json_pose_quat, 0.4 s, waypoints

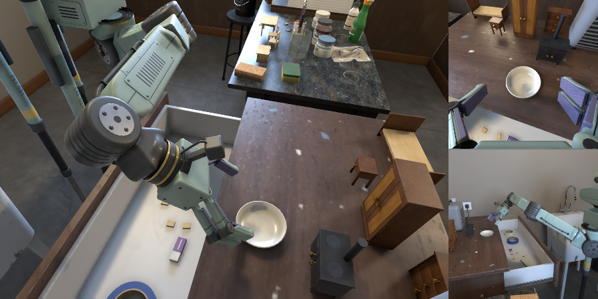R 722 -488 268, 70 21 -68, 29 -96 0, 120. Camera 738 -736 658, -13 68 -72, 97 23 4
{"arm": {"position": [0.722, -0.488, 0.268], "rotation": [0.059, -0.907, -0.135, -0.396], "gripper": 0.120}}

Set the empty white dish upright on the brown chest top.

{"arm": {"position": [0.719, -0.489, 0.273], "rotation": [0.060, -0.906, -0.136, -0.396]}}
